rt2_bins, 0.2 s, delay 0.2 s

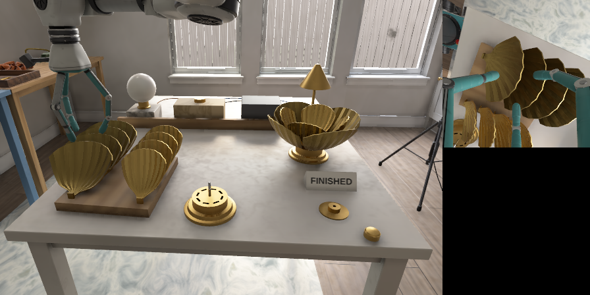R 514 -13 147, -4 0 -100, 98 -21 -4, 68, tips 0 -40 200, 35 20 199, -35 20 199. Base. Camera -160 -340 418, 90 -1 -43, -2 -100 -1

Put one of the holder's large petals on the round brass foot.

0 128 128 128 128 128 128 157 128 128 128 128 128 128 128 128 128 128 128 128
